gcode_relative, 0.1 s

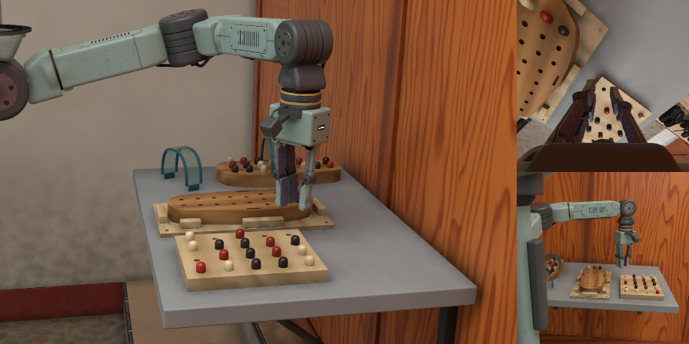R 729 -302 81, 0 0 -100, 65 -76 0, 24. Camera 483 -1427 465, 15 95 -29, 99 -15 3

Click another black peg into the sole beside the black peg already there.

G91 G1 X-2.8 Y-13.1 Z-5.5 A0.0 B-0.2 C-1.2 S24.0
